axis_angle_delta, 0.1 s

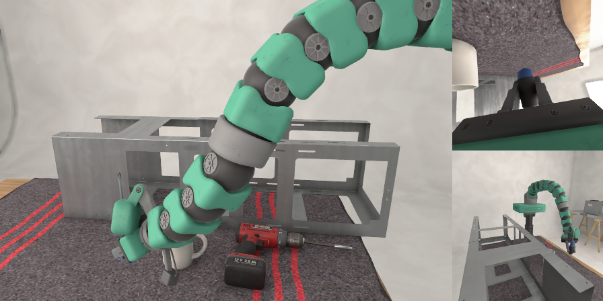R 809 -52 842, 70 -41 -58, 50 87 -1, 29. Camera 520 536 1257, 12 -95 -30, -99 -12 0

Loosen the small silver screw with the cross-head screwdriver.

position: 0.1 -0.6 0.9; rotation: 0.60 -0.61 -0.52 2.9; gripper: 2.4
